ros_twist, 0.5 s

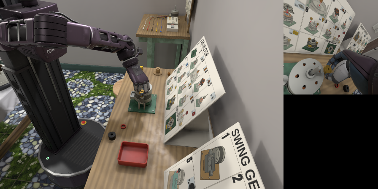R 556 15 109, 0 0 -100, 92 -40 0, 15, tips 10 25 104, 20 54 105, 5 51 104, -8 35 47, -18 35 43. Base. Camera 826 -517 578, -35 69 -63, 89 45 0

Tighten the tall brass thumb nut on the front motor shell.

twist: {linear: {x: 0.002, y: 0.004, z: 0.000}, angular: {x: 0.00, y: 0.00, z: 1.19}}
gripper: {position: 0.026}
thumb: {thumb_x: -0.009, thumb_y: -0.035, thumb_z: 0.008}
index: {index_x: 0.003, index_y: 0.019, index_z: 0.004}
middle: {middle_x: 0.000, middle_y: 0.019, middle_z: 0.003}
ring: {ring_x: 0.000, ring_y: -0.002, ring_z: 0.002}
little: {little_x: 0.000, little_y: 0.000, little_z: 0.000}
cmd_vel: {linear: {x: 0.000, y: 0.000}, angular: {z: 0.000}}
